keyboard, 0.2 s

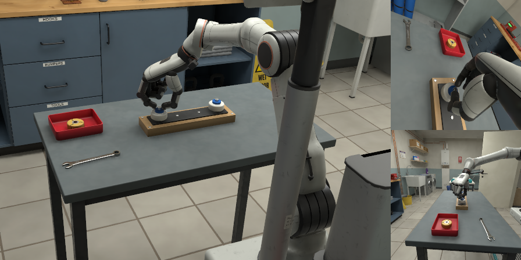R -74 720 1427, 1 100 1, -99 1 17, 3, tips 24 49 155, 25 85 157, 9 62 105, -14 57 93, -30 55 85. Camera 791, 3 49 87, 100 -6 0

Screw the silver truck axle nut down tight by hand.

> a1 q18 x3 thumb 0 3 0 index 1 -3 0
